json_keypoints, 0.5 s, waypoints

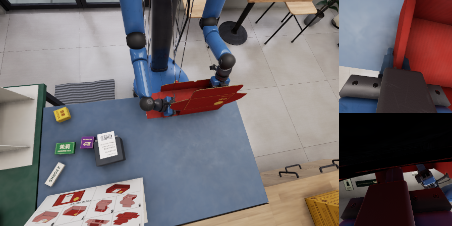R 555 -3 28, 10 91 -41, -99 11 0, 0. L 495 202 25, 35 0 -94, 0 -100 0, 13. Base. Camera 821 -233 843, -29 17 -94, 19 98 11
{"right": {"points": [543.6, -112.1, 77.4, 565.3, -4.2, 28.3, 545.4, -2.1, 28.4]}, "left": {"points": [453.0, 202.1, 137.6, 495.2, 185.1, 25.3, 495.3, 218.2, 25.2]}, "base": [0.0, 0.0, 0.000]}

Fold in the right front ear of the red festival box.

{"right": {"points": [517.1, -208.4, 83.6, 532.7, -99.5, 34.7, 512.8, -98.5, 34.7]}, "left": {"points": [452.4, 201.6, 136.0, 495.5, 189.2, 24.0, 495.7, 212.7, 24.0]}}
